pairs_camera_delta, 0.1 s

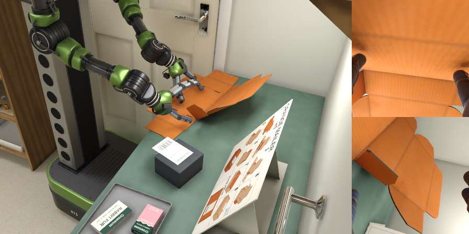R 55 -57 1353, 88 -6 47, 10 -94 -31, 126, tips 0 -76 145, 12 74 147, -12 74 147. L 64 -104 1540, 51 86 7, 63 -42 65, 118, tips 0 66 149, 12 -64 150, -12 -74 147. Base. Camera 908, 2 -78 -62

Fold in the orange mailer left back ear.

R: position x=+27 y=+23 z=+1 rotation rx=+1.2 ry=+0.5 rz=+8.2 thumb thumb_x=+0 thumb_y=+1 thumb_z=+0 index index_x=+0 index_y=+0 index_z=+0 middle middle_x=+0 middle_y=+0 middle_z=+0 | L: position x=+5 y=-28 z=+29 rotation rx=+4.5 ry=-3.8 rz=+4.2 grip=+8 thumb thumb_x=+0 thumb_y=+9 thumb_z=-3 index index_x=+0 index_y=-8 index_z=-3 | base forward=+0 left=+0 turn_left=+0.0
